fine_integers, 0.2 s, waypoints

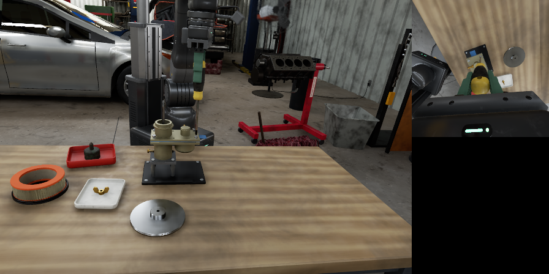R 395 -287 302, 0 1 -100, 54 -84 -1, 32. Base. Camera 863 -846 439, -56 73 -39, 77 63 7
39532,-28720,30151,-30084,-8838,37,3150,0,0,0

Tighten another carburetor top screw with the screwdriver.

39814,-28749,29751,-25022,-18844,83,2179,8,12,0
